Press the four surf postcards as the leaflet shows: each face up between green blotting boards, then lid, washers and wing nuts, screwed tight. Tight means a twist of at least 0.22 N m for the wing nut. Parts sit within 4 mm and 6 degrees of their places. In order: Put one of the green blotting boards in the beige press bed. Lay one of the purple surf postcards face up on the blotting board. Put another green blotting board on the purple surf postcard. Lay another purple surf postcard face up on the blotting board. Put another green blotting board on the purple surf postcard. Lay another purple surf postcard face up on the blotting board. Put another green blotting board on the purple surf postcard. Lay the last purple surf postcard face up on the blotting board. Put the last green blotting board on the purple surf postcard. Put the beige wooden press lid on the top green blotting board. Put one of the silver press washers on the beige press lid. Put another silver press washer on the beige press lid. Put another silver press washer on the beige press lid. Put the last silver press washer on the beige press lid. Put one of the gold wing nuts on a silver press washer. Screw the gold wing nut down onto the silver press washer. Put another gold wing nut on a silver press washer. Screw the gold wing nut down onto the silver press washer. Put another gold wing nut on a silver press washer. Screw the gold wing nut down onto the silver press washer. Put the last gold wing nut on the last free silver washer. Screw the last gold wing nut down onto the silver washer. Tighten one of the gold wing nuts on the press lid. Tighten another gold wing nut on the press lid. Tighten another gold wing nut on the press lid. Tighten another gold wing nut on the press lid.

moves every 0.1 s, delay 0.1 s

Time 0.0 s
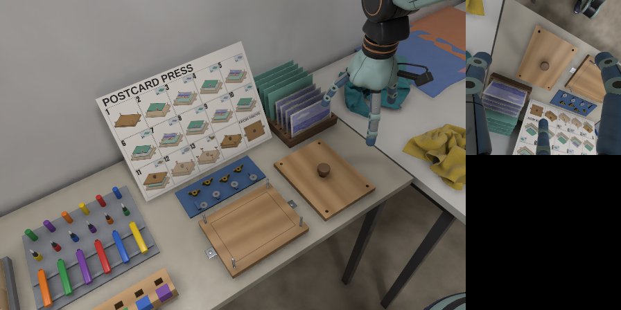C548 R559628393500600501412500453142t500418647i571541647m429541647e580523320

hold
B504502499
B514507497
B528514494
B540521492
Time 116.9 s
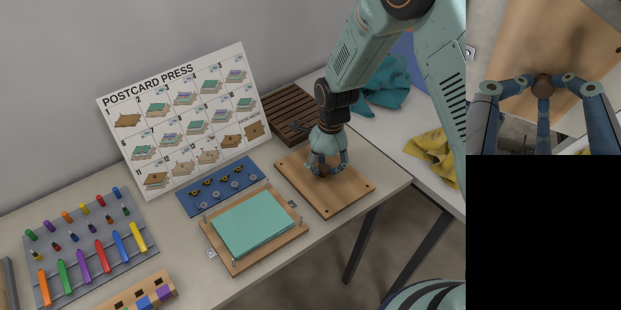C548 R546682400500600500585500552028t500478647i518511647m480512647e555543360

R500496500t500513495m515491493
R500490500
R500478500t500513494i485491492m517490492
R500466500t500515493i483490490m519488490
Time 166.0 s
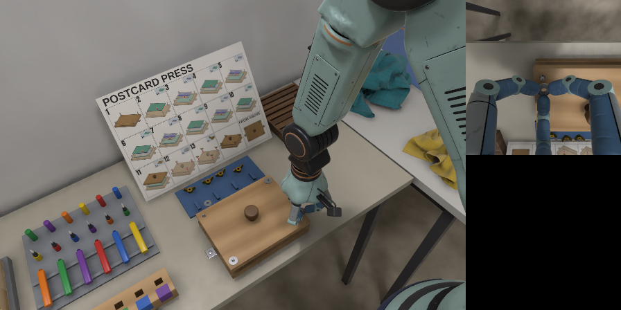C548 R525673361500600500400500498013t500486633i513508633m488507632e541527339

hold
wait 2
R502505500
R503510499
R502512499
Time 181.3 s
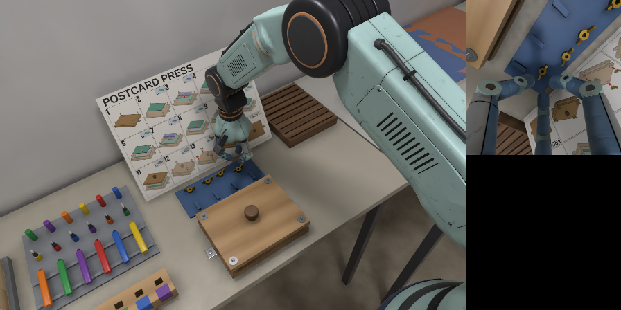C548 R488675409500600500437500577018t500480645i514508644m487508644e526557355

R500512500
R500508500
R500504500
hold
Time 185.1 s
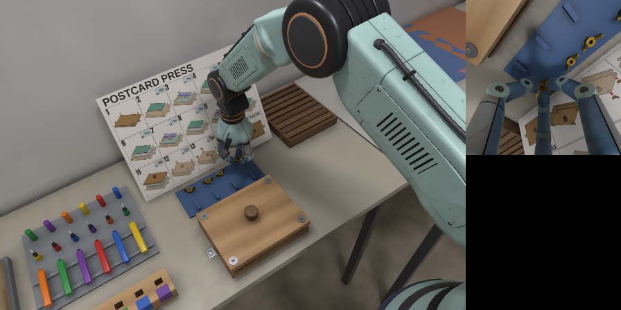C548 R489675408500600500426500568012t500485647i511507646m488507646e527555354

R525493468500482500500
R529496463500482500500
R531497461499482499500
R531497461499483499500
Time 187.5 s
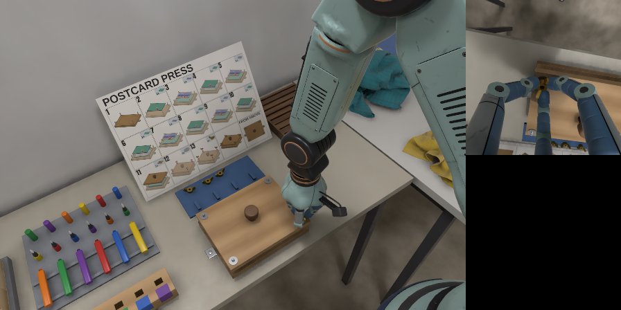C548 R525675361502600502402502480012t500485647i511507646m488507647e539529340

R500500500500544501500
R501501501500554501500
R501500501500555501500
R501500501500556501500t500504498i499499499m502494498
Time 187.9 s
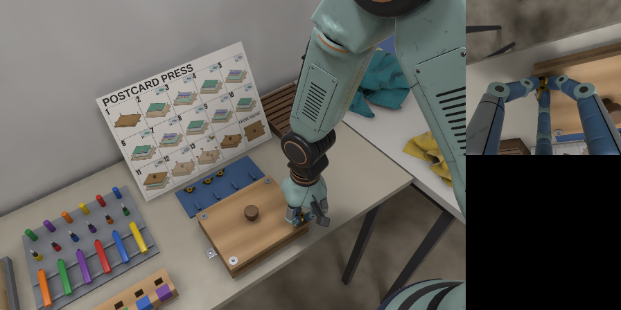C548 R525676361502600501410501544011t500486646i511506646m489509647e539529340

R501500501500556501500
R502500501500556501500
R502500500500551500500
R501500500500532500500
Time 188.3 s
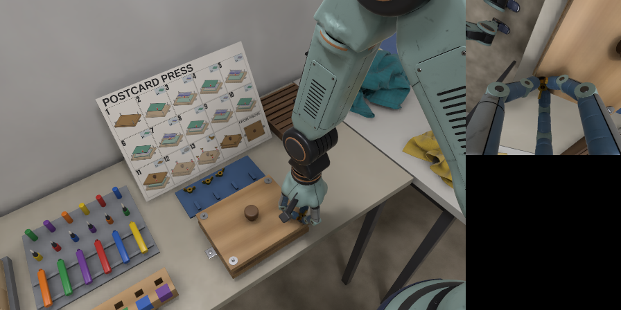C548 R525676361500600500463500593012t500486646i512506646m489508646e540530341

R501500500500512500500t500504499i497500499
hold
hold
Rt500503499m500496499
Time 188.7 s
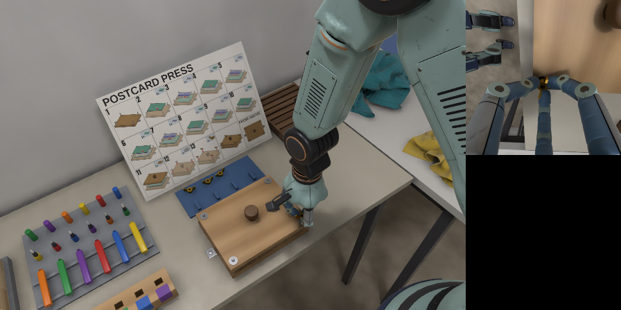C548 R525676361500600500491500600012t500485647i512506646m490508646e540530341

Rt500501500i499500500m500499500
Rt500499500i501500500m499501500
Rt500497500i503501500m497501500
Rt500495500i505503500m495502500
Rt500484500i515510500m482508500
Rt500474500i523514500m469515499
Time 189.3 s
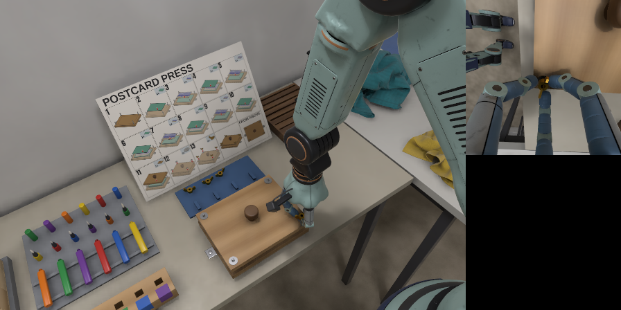C548 R526676361500600500491500600020t500481647i516508646m487511646e540530341

Rt500467499i529518500m466517499
Rt500474499i524514500m475513500
Rm487507500
Rt500494500
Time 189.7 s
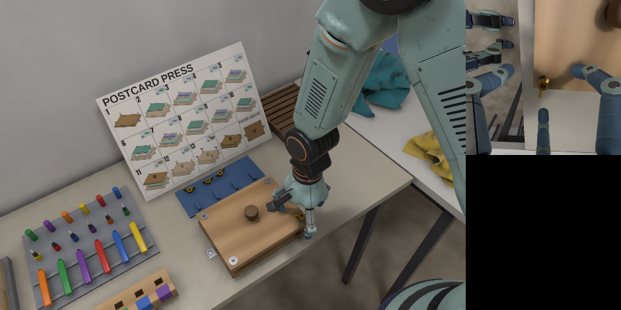C548 R526676361500600500490500600092t500446647i546526647m452528646e540530341

hold
hold
R499500505
R497500510
R496499515
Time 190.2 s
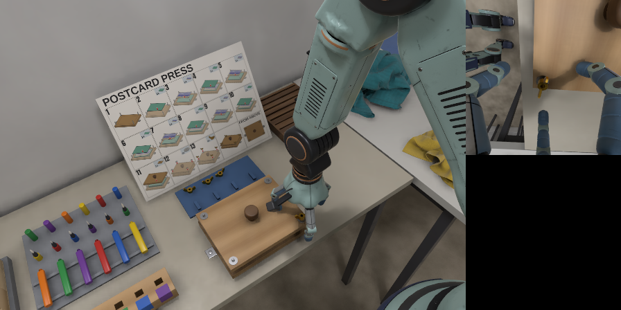C548 R526675362500600500490500600099t500442647i550528647m450529646e540530341

R496499518
R497499518
R496499516
R493499513
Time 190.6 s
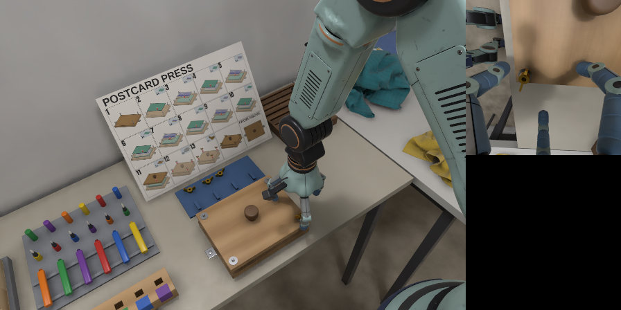C548 R524675369500600500490500600099t500442647i550528647m450529646e540531343

R490500509
R490500513
R493500518
R501500520
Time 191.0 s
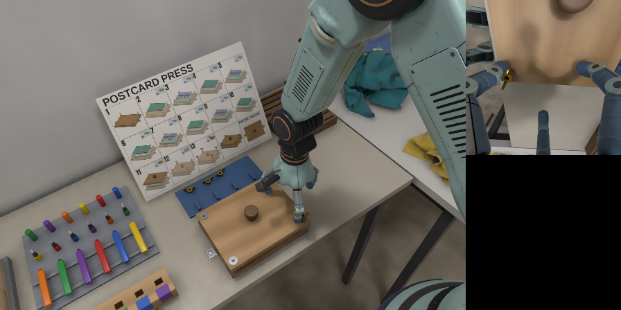C548 R521675374501600500490500600101t500439647i550528647m450529646e539533344

R511500517t500505500
R519501508
R521501497t500504500
R516500487
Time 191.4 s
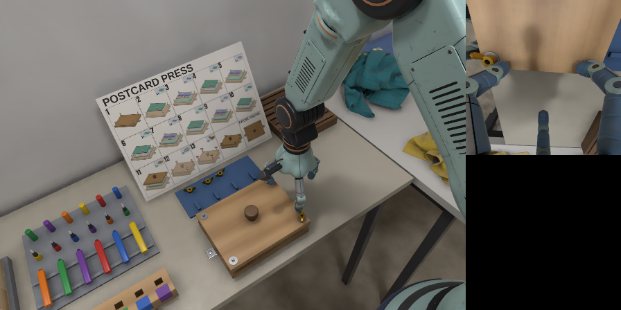C548 R525675380500600500491500600099t500444647i550529647m450529646e543534347

R509500481
R499500480
R490500483t500496500
R482500490t500494500
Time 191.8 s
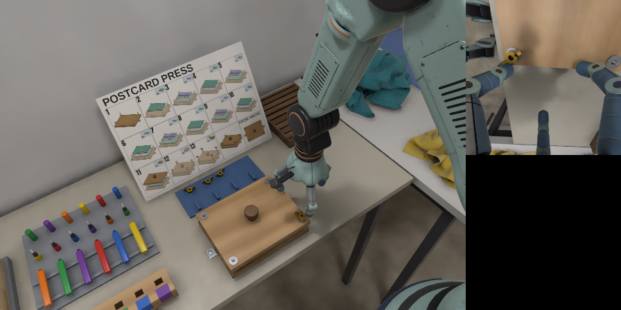C548 R527675373500600500490500600096t500448647i550529647m450529646e542532344

R478500499t500494500
R481501510t500496500
R487501518
R498500521t500502500
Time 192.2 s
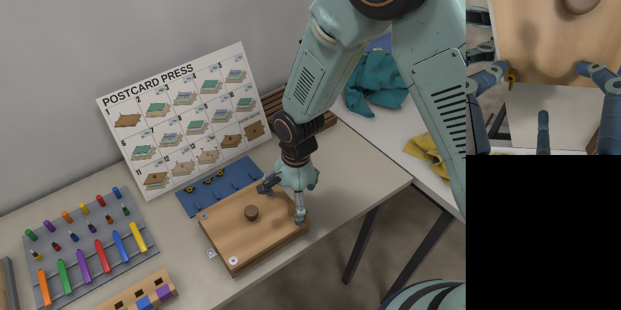C548 R521675373501600500490500600102t500439646i550528647m450529646e539533344

R508500519t500504500
R516500512t500506500
R520500503t500506500
R519500492t500505500
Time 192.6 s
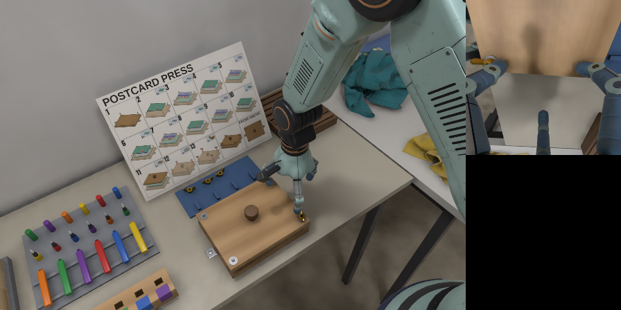C548 R523675380500600500491500600101t500439646i550529647m450529646e541534347

R514500484
R504500480t500499500
R494500480t500497500
R485501486t500495500
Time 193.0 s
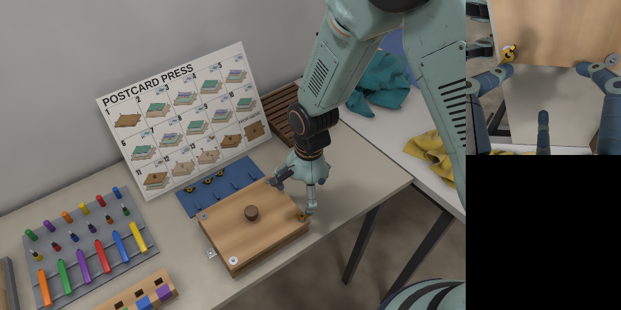C548 R528675375500600500491500600096t500447646i550529647m450529646e544532346

R480501494t500493500
R479500505t500494500
R483500514
R493500520t500500501
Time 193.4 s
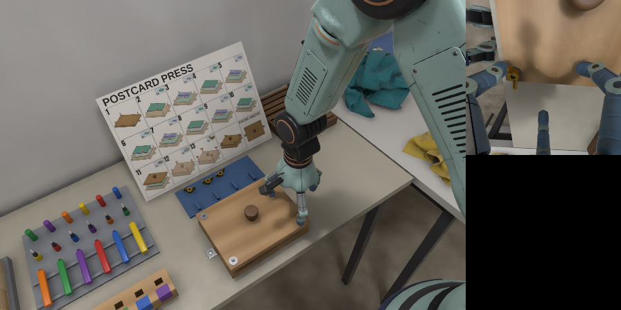C548 R521675373501600500490500599102t500438646i550528647m450529646e539533344

R504500521t500503501
R513500516t500505501
R519501508t500507501
R520501497t500507500
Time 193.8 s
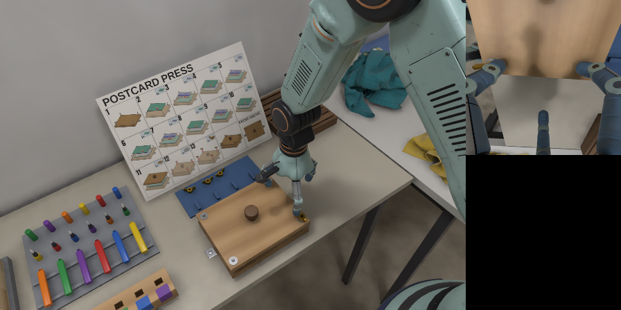C548 R522675380500600500491500600103t500437647i550529647m450529646e541535347

R517500487
R508500481
R499500480
R489501483t500496500
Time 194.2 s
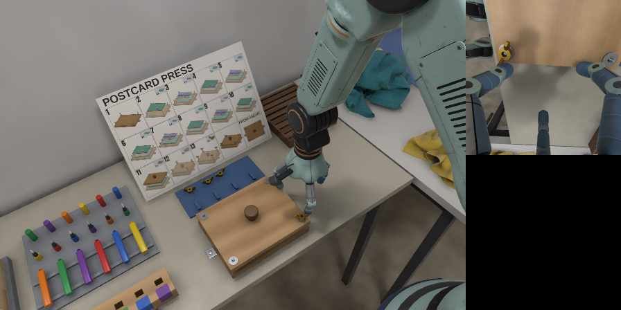C548 R528675376500600500491500600096t500447647i550528647m450529646e544533346

R482501489t500494500
R479500500t500494500
R481500510t500496500
R488500518
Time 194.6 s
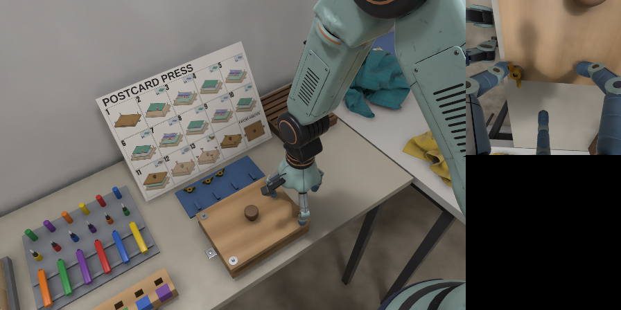C548 R522676372501600500490500599101t500440647i550528647m450529646e539533344

R498500522t500501500
R508500519t500503500
R516501512t500505500
R520501502t500506500
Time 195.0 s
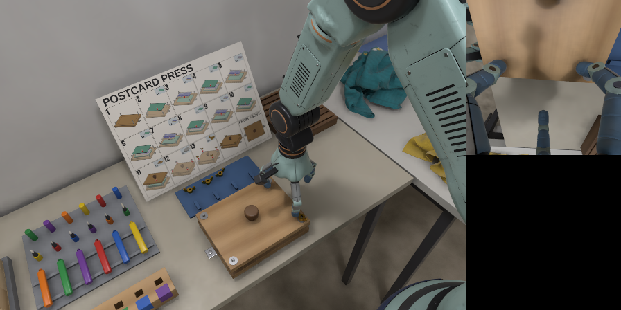C548 R521676379500600500490500600103t500437646i550528647m450529646e540535347

R519500492t500505500
R511500485
R503500483
R500500488500500500500t500497500
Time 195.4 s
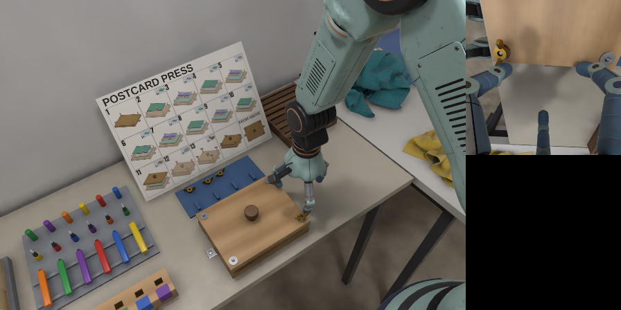C548 R528676376500600500491500600096t500447646i550528647m450529646e543533346

Rt500495500
Rt500494500
Rt500493500
Rt500501500i495497500m506497500
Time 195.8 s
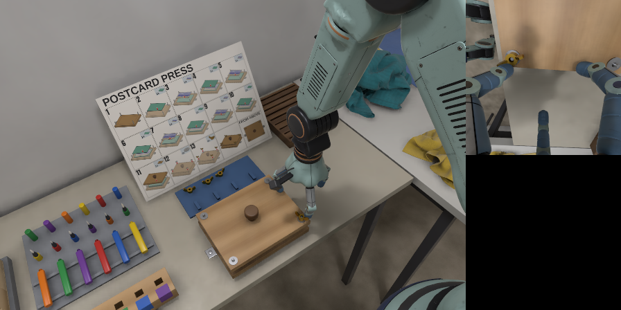C548 R528676375500600500491500600096t500447647i550528647m450529646e543532346

R501499501t500509500i490494500m511494500
R503496503i490494500m511494500
R502488501t500510500i490494500m511494500
R499482499500499500500t500511500i490494500m510494500
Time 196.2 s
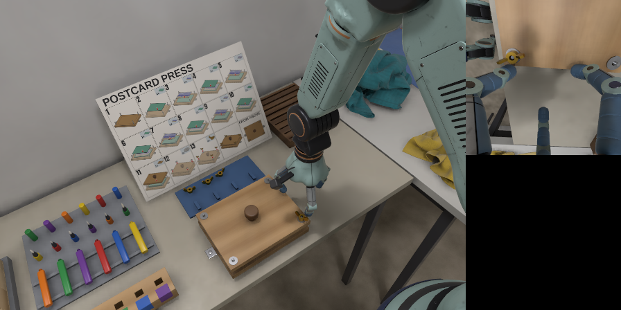C548 R529675375500600500491500600080t500453647i542524647m458524646e544532346

R486487505500496500500t500511500i489494500m510494500
R473495514500493500500t500512500i489494500m510494500
R463500521500491500500t500512500i489494500m510494500
R457500525500491500500t500511500i490494500m510494500
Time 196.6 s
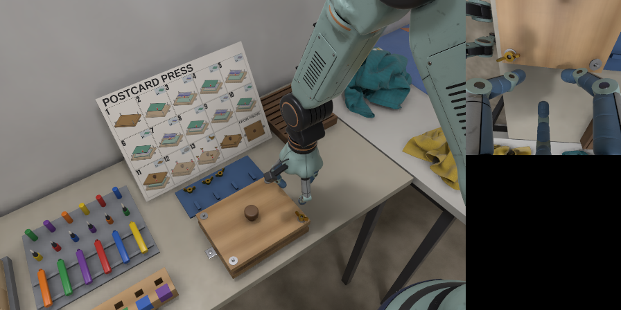C548 R523670378500600500485500599053t500466647i530517647m470518646e543530343

R456500525500491500500t500508497i489494496m510494496
R456499525500491500500t500503500i496498500m503498500
R457499525500491501500t500509497i488493495m511494496
R457500525500491501500t500519492i478487487m521488488
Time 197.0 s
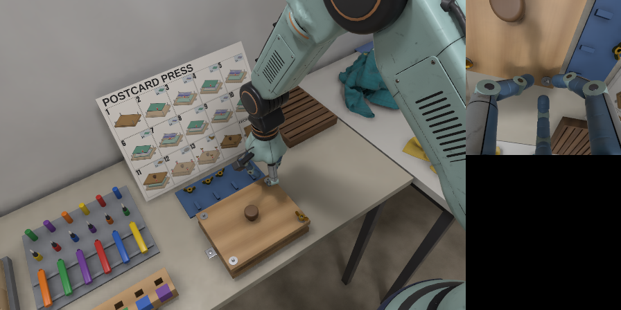C548 R504670389501600500472500596028t500477645i518511645m481511645e534538346

R456500525500491501500t500503499i496498499m503498499
R457500525501491501500t500491504i511506505m491505505
R462502522501491500500
R468506518501491500500
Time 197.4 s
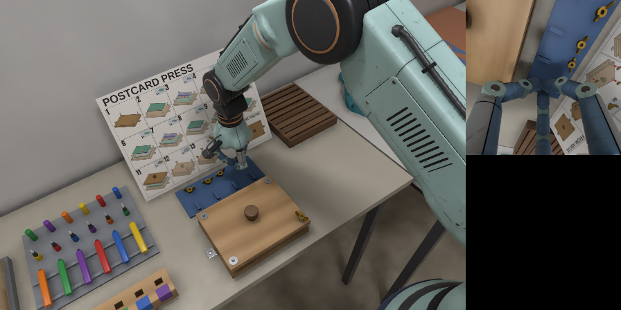C548 R485669400500600500459501591013t500483644i511506643m487507643e526549349

R478514512500491501500
R488521507500491501500
R495521504501491501500
R499515501501491501500
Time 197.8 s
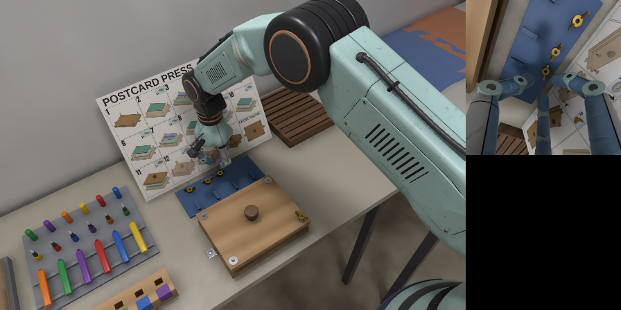C548 R475675406501600499447501585029t500477647i520511646m481511646e520561352

R500508500
R500502500500498500500
R500500500
hold
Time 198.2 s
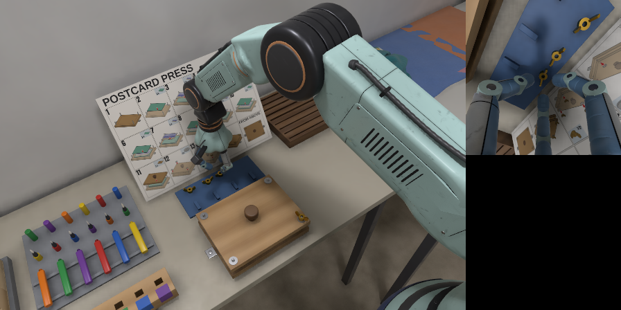C548 R475679406500600500440500580030t500477647i520511646m480511646e519564353

hold
R500504500500497500500
R500508500500493500500
R500512501500490500500
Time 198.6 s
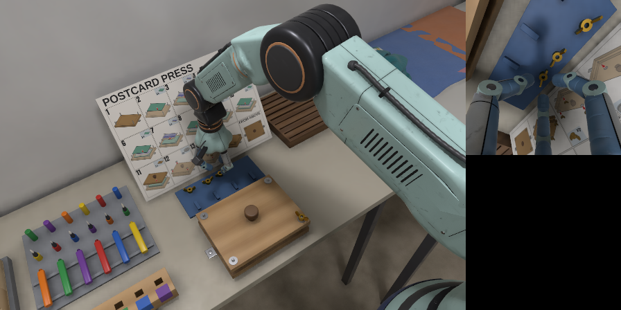C548 R475680406500600500437500578030t500477647i520511646m480511646e519564353

R500514501500489500500
R500514501500493500500
R500511500500497500500
R500509500
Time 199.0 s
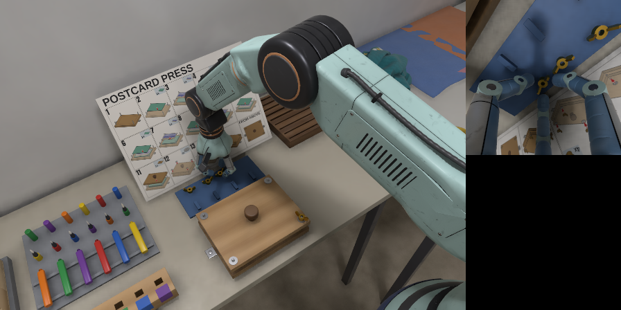C548 R475686406500600500428501569030t500477647i520511646m480511646e518568354

R500507500
R500505500
hold
hold
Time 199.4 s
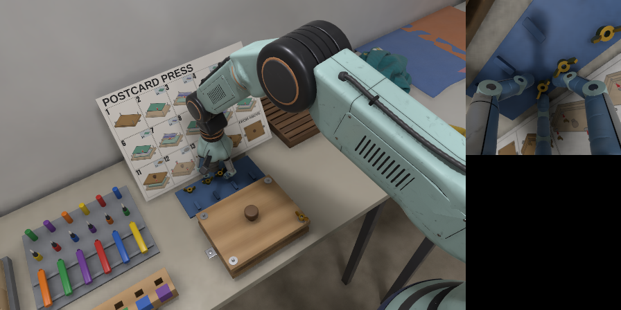C548 R475688406500600500428500569029t500477647i520511646m481511646e518570355

Rt500505500i496498500m504498500
hold
Rt500505500
Rt500505500i496498500m504498500
Rt500505500
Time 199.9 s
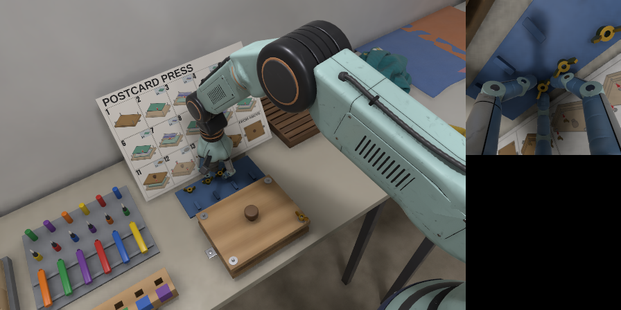C548 R475688406500600500428500569022t500481647i517509646m484509646e518570355

Rt500505500i496498500m504498500
Rt500505500i496498500m504498500
Rt500499500m499500500
Rt500502499i498498499m502498499
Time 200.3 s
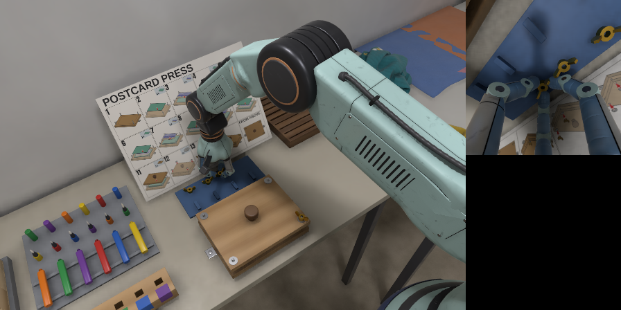C548 R475688406500600500428500569014t500486647i513508647m487508647e518570355

Rt500504498i498498498m504497498
R500500500
R500496500
R500490500m502497498
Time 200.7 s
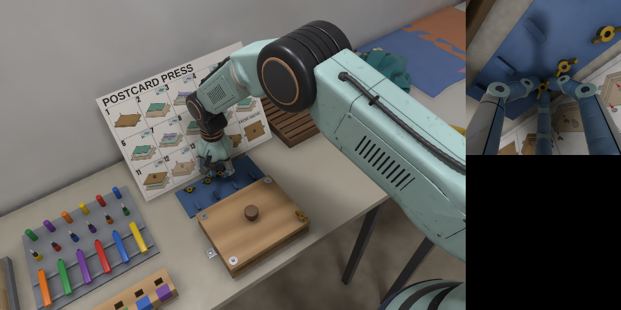C548 R475688406500600500428500569012t500486647i512507646m488508646e518570355

R500483500
R500476500500495500500
R500469499500487500500
R504468498500482500500
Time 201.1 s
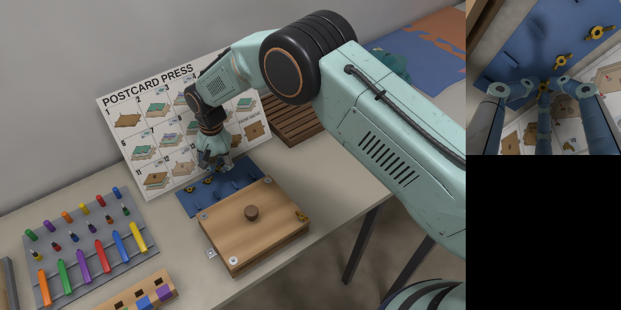C548 R475681406500600500426500567012t500486647i512508646m488508646e519565354

R512473495500480500500
R522482490500480500500
R532490484499480500500
R539496481499480500500
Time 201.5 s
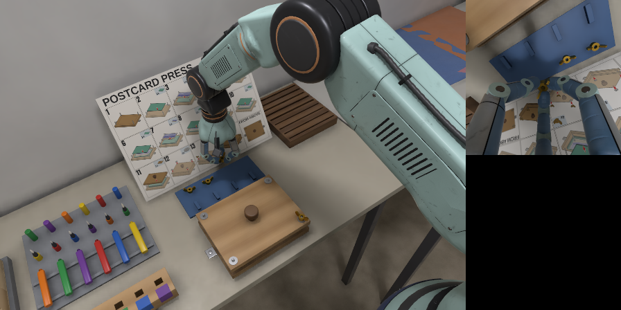C548 R480670404500600501410500543012t500486647i512508646m488508646e523553350

R543498479500479500500i499498499m502496499
R542499480500480499500
R538499481500480499500
R530499485499480499500
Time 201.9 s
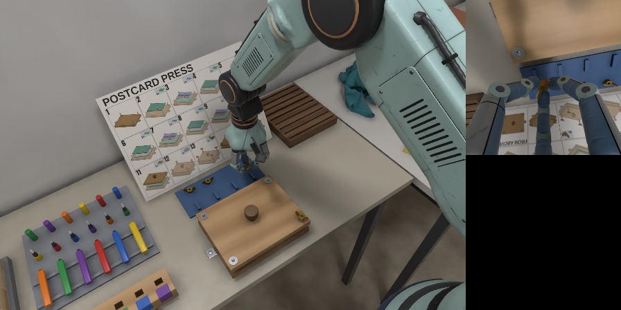C548 R498669395500600501401499514012t500486647i512507646m488508646e532541347

R519499491499480500500
R511499496500485500500
R504500498500493499500
Ri500498500
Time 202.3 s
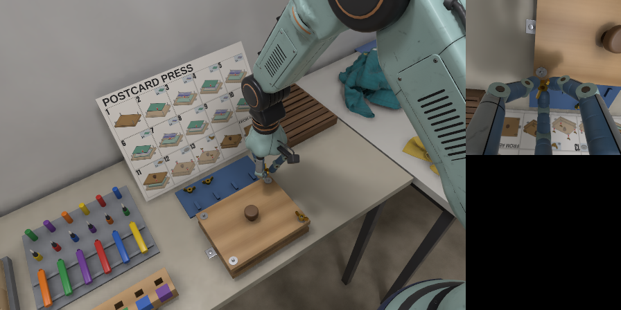C548 R507668390499600500401499486012t500486647i512507646m488507646e537536346

hold
hold
R500506499501500498500
R501512499502500496500
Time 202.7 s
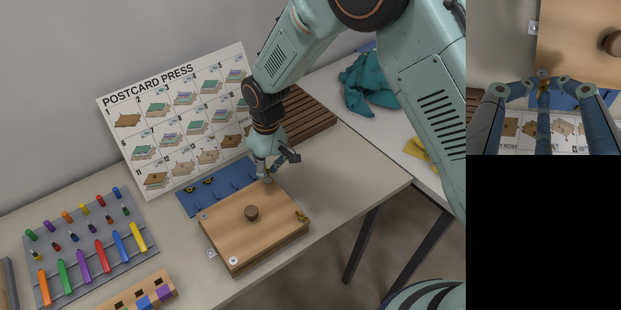C548 R507668390501600500401501484012t500486647i512507646m488507646e536537346

R501514499502500496500
R500513500502500498500
R500509501
R499506501
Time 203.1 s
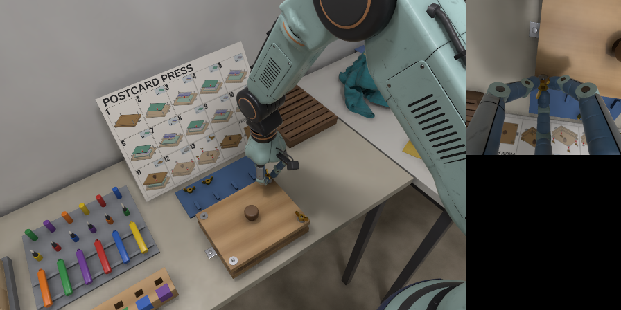C548 R508674390505600503401505484012t500486647i512507646m488507646e533540347

R499504501
R500503501500504500500
R500501501500523501500
R500501500499544502500
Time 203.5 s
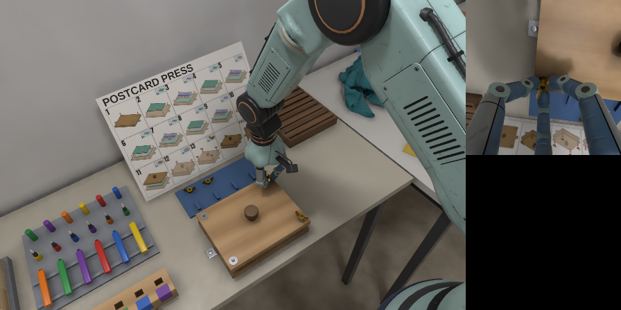C548 R507676390505600503401505487012t500486647i512507646m488507646e533541348

R501501501499553502500
R501501501500556502500
R501501500501557502500
R501500500501553502500
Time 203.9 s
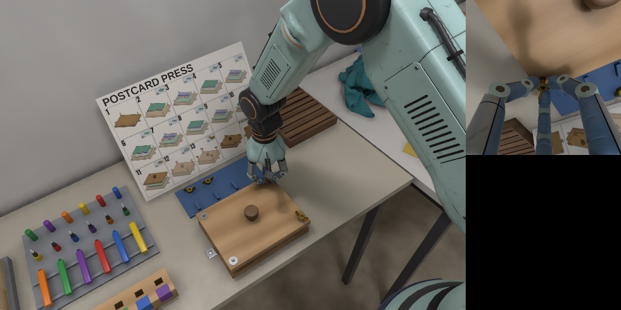C548 R507676391502600500424502565012t500486647i513506646m489508646e534542349

R501500500501533502500
hold
hold
hold
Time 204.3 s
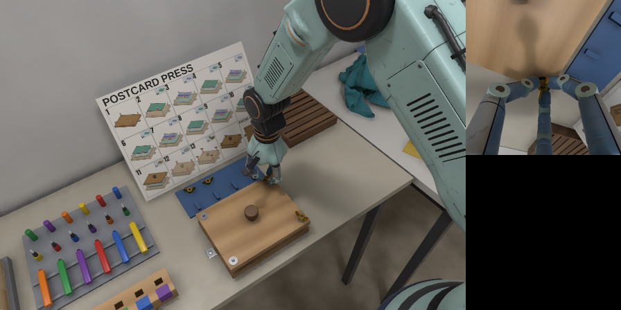C548 R508676391500600500455500589012t500486647i513506646m489509646e535541349

Rt500502499i499500500m500497500
Rt500501500i500499500m501500500
Rt500498500i502501500m498501500
R500501500t500495500i504502500m496502500
Rt500488500i510506500m489504500
Rt500478500i519511501m476511500
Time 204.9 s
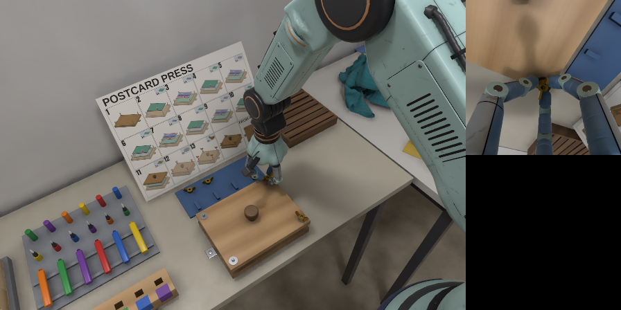C548 R508676391500600500454500589022t500480647i517509646m485511646e535541349

Rt500471500i527516501m470515500
Rt500469499i528517500m471516500
Rm481510500
hold
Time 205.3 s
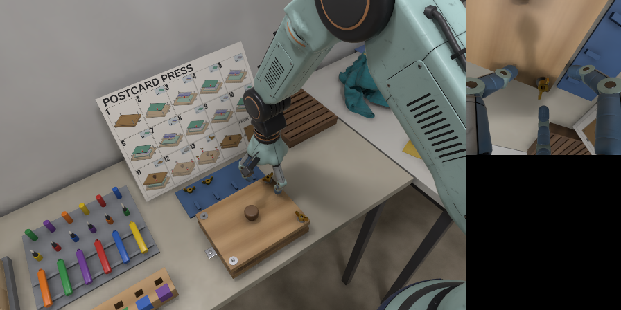C548 R508676391500600500454500589092t500445647i546526647m453528647e535541349

Rt500497500
hold
R499500502
R496499506
R493499511
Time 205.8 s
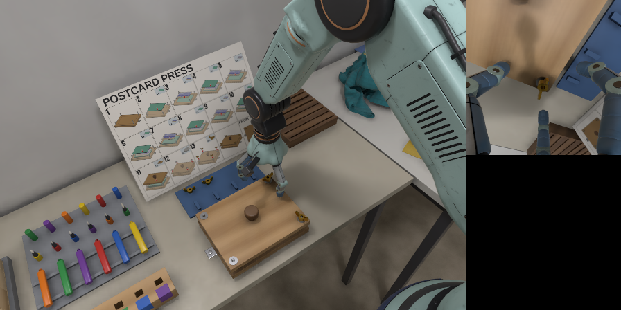C548 R507676391500600500454500589100t500442647i550529647m450529647e534542350

R491499514
R490499516
R490498516
R489499512
